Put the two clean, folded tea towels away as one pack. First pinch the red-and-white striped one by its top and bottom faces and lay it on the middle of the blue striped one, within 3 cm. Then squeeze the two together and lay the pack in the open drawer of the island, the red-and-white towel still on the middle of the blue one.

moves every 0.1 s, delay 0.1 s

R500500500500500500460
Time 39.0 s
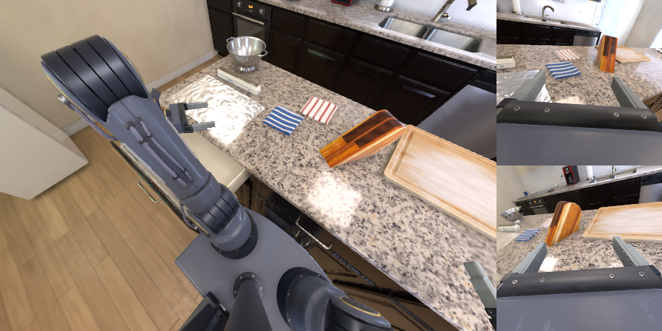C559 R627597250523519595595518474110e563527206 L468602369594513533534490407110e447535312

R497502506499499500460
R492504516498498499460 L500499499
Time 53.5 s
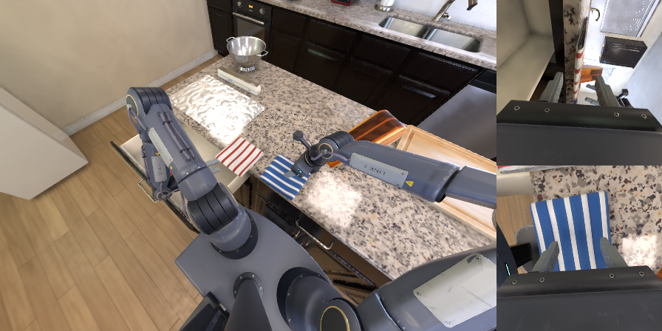C559 R544642334474594522566500575068e598552263 L469651345586508550506400507053e432577349

hold
R500499498
R500499497 L501499499
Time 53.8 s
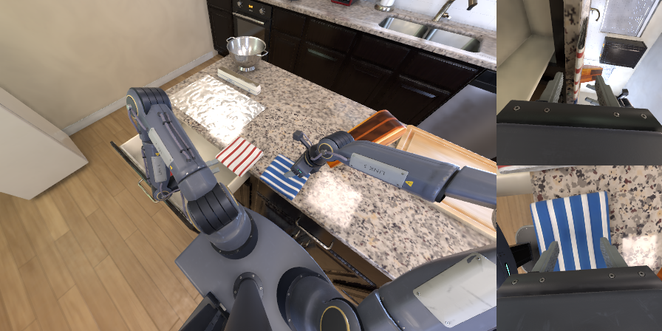C559 R544642334474594522566500575068e598552263 L469651345586508550506400507053e432578349

hold
hold
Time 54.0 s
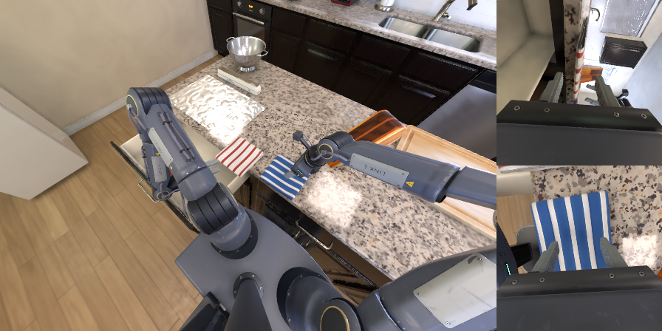C559 R544642334474594522566500575068e598552263 L469651345586508550506400507053e432577349

R500499499
hold
L505500501e500497499
L514500506e500493496
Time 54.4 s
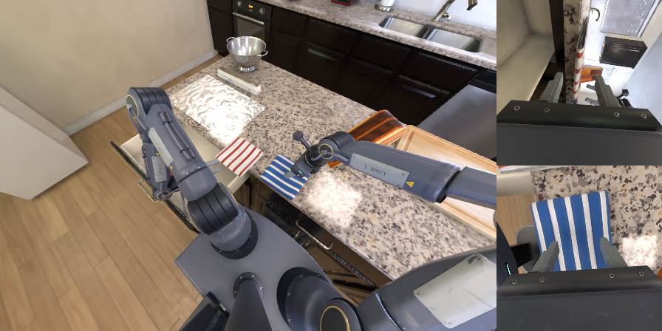C559 R544642334474594522566500575068e598551263 L469651345586508550506400507053e432577349

L522499511e501489494
L527498514e503488495
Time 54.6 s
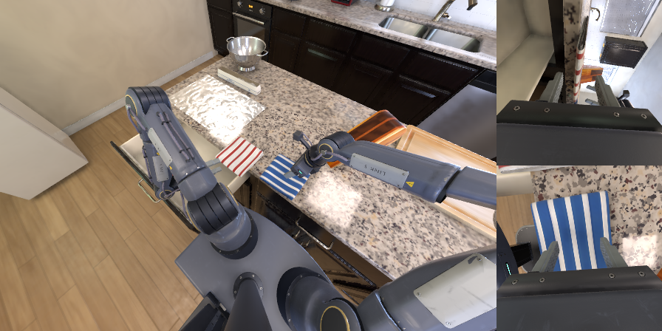C559 R544642334474594522566500575068e598551263 L472651346586508550506400507053e432576349

L526499514500500500460e506492500
L520499511500500500460
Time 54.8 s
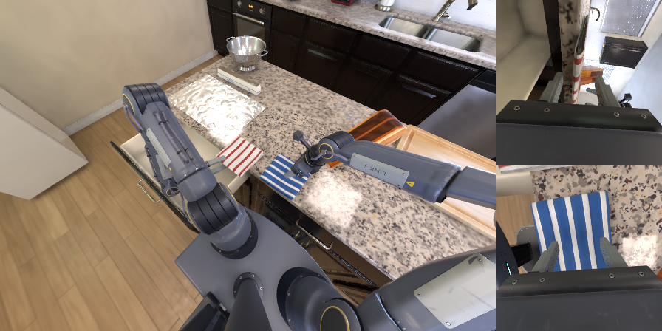C559 R544642334474594522566500575068e598551263 L478651350586508550505400507053e432573348

L513498506500500500460
L505496502
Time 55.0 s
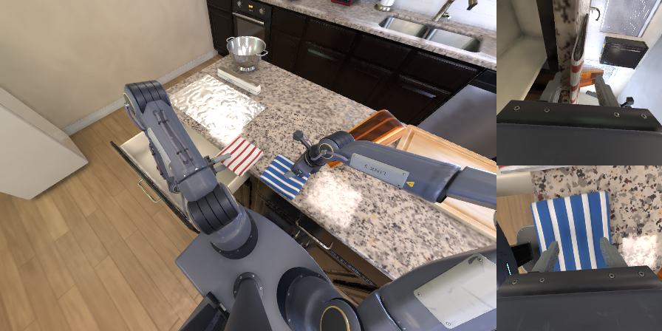C559 R544642334474594522566500575068e598551263 L483651352586508550505400507053e434572348

L501494499500500500460
L500492499500500500468
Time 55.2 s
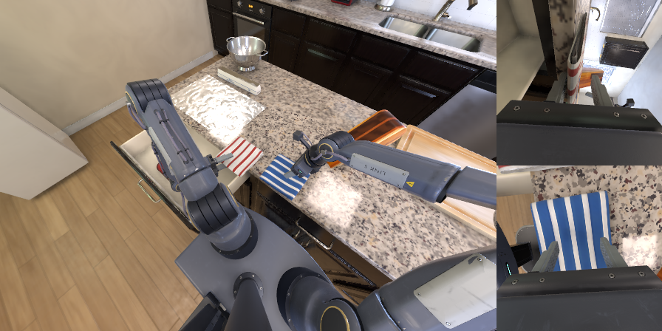C560 R544642334474594522566500575068e598551263 L484650353586508550505400507025e435571348

L500490498
L499487496
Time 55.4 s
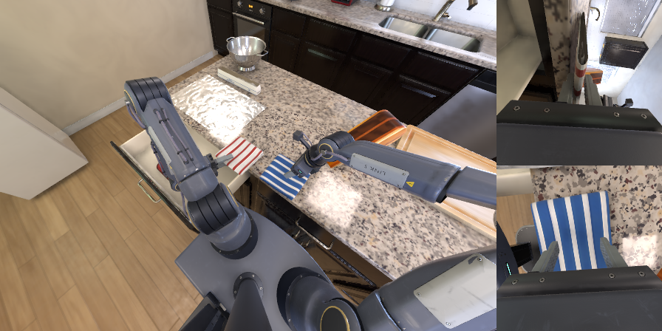C559 R544642334474594522566500575068e598551263 L484649353586508550506400507015e436570348

L497485496
L497485496
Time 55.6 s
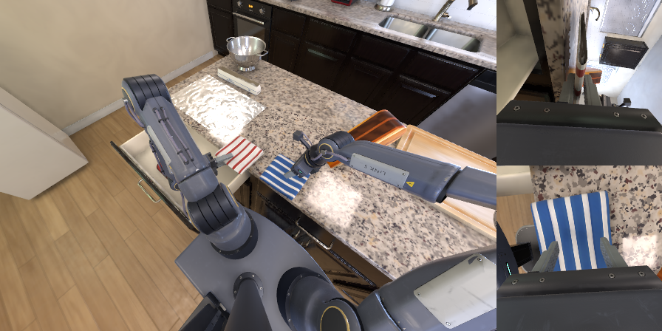C560 R544642334474594522566500575068e598551262 L484646353586508550506400507014e436567346

L499489497
L500495498
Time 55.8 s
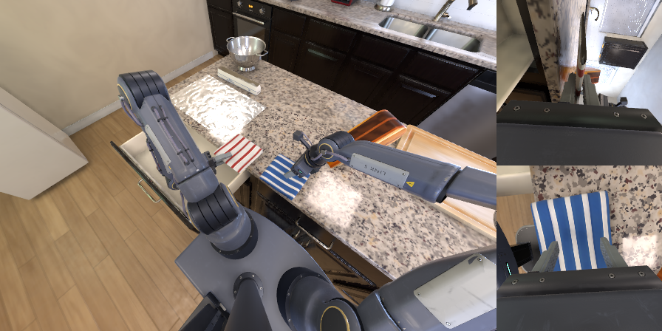C559 R544642334474594522566500575068e598551263 L483643352586509550506400507011e437563344

hold
hold
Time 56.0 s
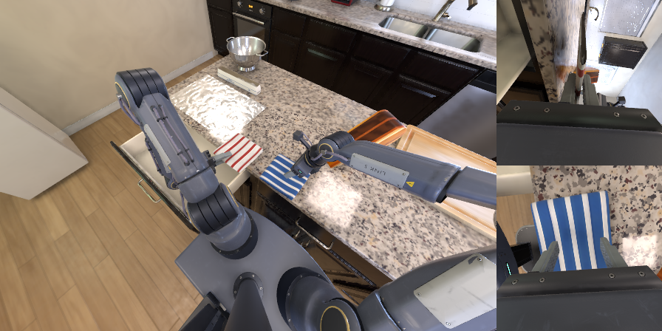C559 R544642334474594522566500575068e598551263 L483642352586508550506400507011e437562343

R500511498501499500500 L490498505
R500522498 L480498512500500501500
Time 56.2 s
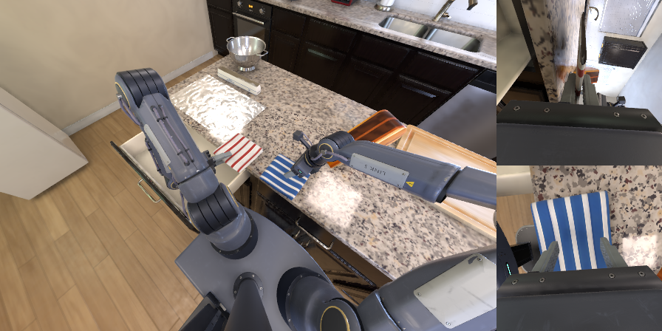C559 R544642334474594523566500576068e598551263 L483642352586508550505400507011e437562343

R500520499500499500500 L469497519499500501500
R498512499 L460496524499500501500
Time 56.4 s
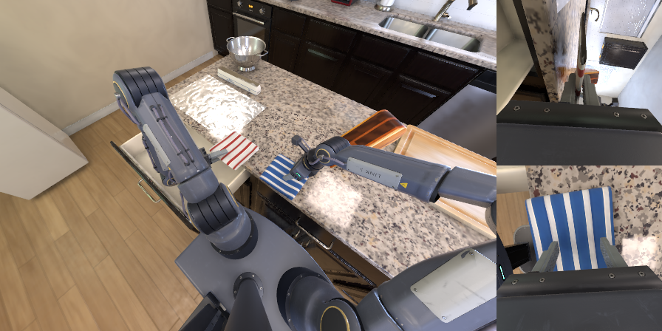C559 R544648334474594523565500576068e599553265 L477642356586509550506401508011e438561342

R491506503 L457496525499500502500
R482504508 L462497523498499501500
